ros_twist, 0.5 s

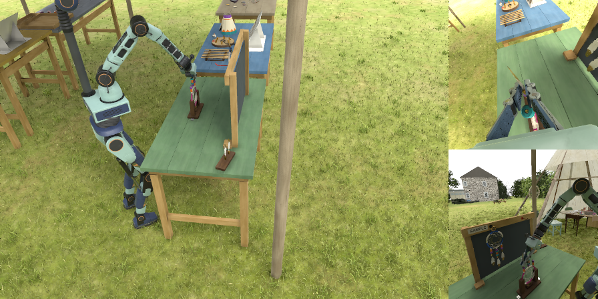R 615 47 259, 46 54 -71, 76 -65 0, 10. Base. Camera -334 -1994 1360, 39 68 -62, 85 -53 -5

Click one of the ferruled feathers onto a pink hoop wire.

twist: {linear: {x: -0.001, y: -0.001, z: 0.004}, angular: {x: 0.01, y: 0.00, z: 0.01}}
gripper: {position: 0.027}
cmd_vel: {linear: {x: 0.000, y: 0.000}, angular: {z: 0.000}}
